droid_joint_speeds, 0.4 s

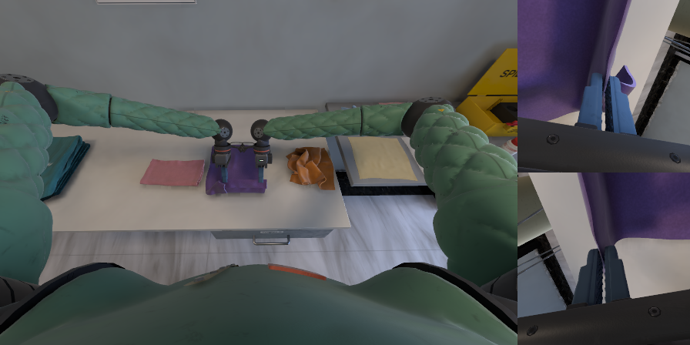R joints 73 29 -104 103 102 -81 -18, 558 -9 886, -55 1 -84, 84 -1 -55, 5. L joints 82 39 -116 107 106 -75 -28, 560 147 885, -55 0 -84, -84 0 55, 6. Torso joints 832. Base. Head 0 56. Camera 137 1 1578, 55 0 -84, 0 -100 0

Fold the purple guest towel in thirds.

[-0.02, -0.06, 0.01, -0.22, 0.26, -0.13, -0.19, 0.94, -0.05, -0.07, 0.04, -0.21, 0.23, -0.17, -0.19, 0.94, -0.001, 0.000, 0.000, 0.000, 0.00, 0.00]
